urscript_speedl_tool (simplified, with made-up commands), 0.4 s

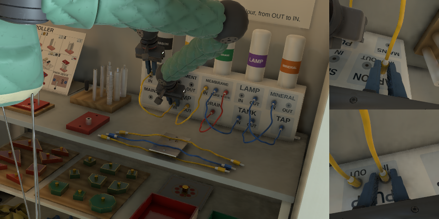R 101 632 1688, 23 77 60, -93 0 36, 23. L -6 508 1702, 14 93 35, -93 0 37, 13. Base. Camera 1535, 3 37 93, 100 -9 0

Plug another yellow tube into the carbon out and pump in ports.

right: speedl(in_tool([-0.001, -0.004, -0.039, 0.00, 0.00, 0.00]), a=5)
right: rq_move(201)
left: speedl(in_tool([0.000, 0.000, 0.000, 0.00, 0.00, 0.00]), a=5)
left: rq_move(255)
set_base([0.000, 0.000, 0.000])
